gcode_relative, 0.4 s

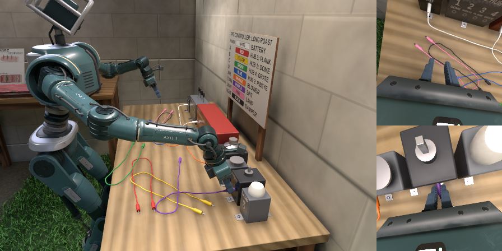R 621 -506 51, 41 0 -91, 2 -100 0, 10. L 437 313 136, 41 0 -91, 0 -100 0, 26. Base. Camera 366 -1172 579, 15 90 -40, 99 -16 1

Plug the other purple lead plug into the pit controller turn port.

T1 G91 G1 X1.5 Y-0.2 Z0.0 A0.0 B0.0 C0.0 S26.3
M100 (base) -0.3 0.1 0.0
